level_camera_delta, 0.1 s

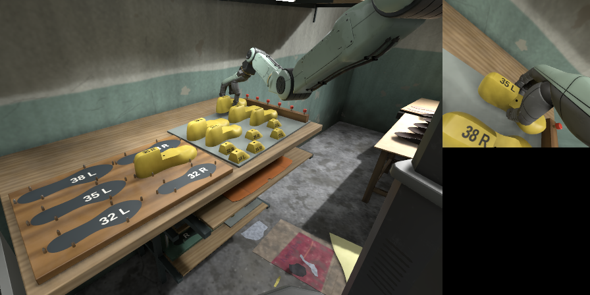R 52 382 1170, 0 100 0, -74 0 67, 39, tips 20 26 149, 31 83 150, 8 86 150, -13 48 74. Base. Camera 444, 1 48 88, 100 -2 0

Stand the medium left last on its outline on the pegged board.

R494449490500500500485t503537488i498481494m499482493r500501497 B500500500
